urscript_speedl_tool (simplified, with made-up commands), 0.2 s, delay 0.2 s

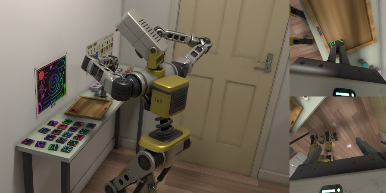R 119 648 1997, 0 100 0, 65 0 76, 110. L -181 828 1928, -18 97 -19, -71 0 70, 11. Base. Camera 904, 3 39 92, 100 -9 0

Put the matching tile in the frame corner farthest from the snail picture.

right: speedl(in_tool([0.000, 0.000, 0.000, 0.00, 0.00, 0.00]), a=5)
right: rq_move(0)
left: speedl(in_tool([-0.021, 0.000, 0.039, 0.01, 0.00, -0.06]), a=5)
left: rq_move(254)
set_base([0.000, 0.000, 0.00])
